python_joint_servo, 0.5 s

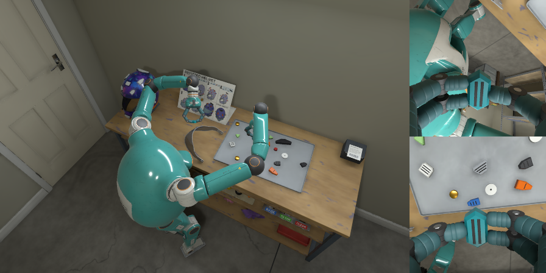R joints 102 44 -65 70 -86 102 -66, 562 -132 1058, -1 0 -100, 41 -91 -1, 18, tips 0 -19 129, 12 16 130, -12 16 130. L joints 80 73 -41 113 -42 89 42, 319 129 1124, -40 -53 -74, 88 -46 -14, 18, tips 0 19 129, 12 -17 130, -12 -16 130. Torso joints 469. Base. Camera -142 -713 2211, 33 52 -79, 81 -58 -5
right.servo_j([1.780, 0.770, -1.133, 1.218, -1.502, 1.777, -1.148])
right.gripper.move(0.018)
right.move_thumb(0.000, -0.019, 0.129)
right.move_index(0.012, 0.016, 0.130)
right.move_middle(-0.012, 0.016, 0.130)
left.servo_j([1.396, 1.266, -0.716, 1.974, -0.730, 1.556, 0.738])
left.gripper.move(0.018)
left.move_thumb(0.000, 0.019, 0.129)
left.move_index(0.012, -0.017, 0.130)
left.move_middle(-0.012, -0.016, 0.130)
torso.move(0.469)
base.move(0.000, 0.000, 0.000)

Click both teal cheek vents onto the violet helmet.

right.gripper.move(0.003)
right.move_thumb(0.000, -0.007, 0.123)
right.move_index(0.012, 0.006, 0.125)
right.move_middle(-0.012, 0.004, 0.123)
left.gripper.move(0.003)
left.move_thumb(0.000, 0.007, 0.123)
left.move_index(0.012, -0.006, 0.125)
left.move_middle(-0.012, -0.006, 0.126)
base.move(-0.038, 0.082, 0.064)
